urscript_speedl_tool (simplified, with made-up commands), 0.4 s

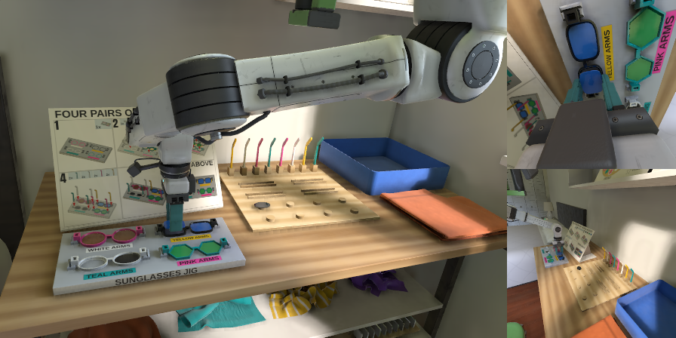R -149 458 763, 0 100 -1, 35 -1 -94, 39. Base. Camera 508, 3 37 93, 100 -9 0

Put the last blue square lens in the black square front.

speedl(in_tool([0.001, 0.001, 0.020, 0.02, 0.01, 0.02]), a=5)
rq_move(163)
set_base([0.000, 0.000, 0.000])
